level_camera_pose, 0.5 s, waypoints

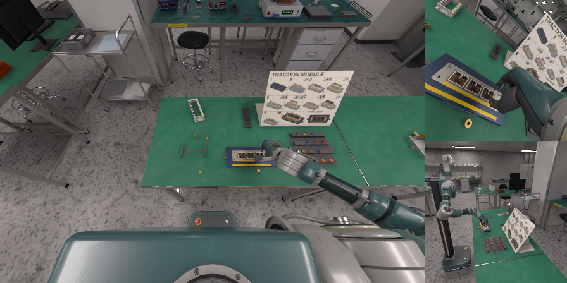R 243 628 292, -2 100 8, 2 -8 100, 12, tips 15 28 124, 15 66 125, 6 43 74, -10 40 66, -22 39 60. Base. Head 0 60. Camera 690, 0 87 50, 100 0 0
R561657323498600508502492600012t500500500i500500500m500500500r500500500l500500500 B500500500 E500500

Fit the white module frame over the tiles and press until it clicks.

R561657322498600508502492600011 B540504500
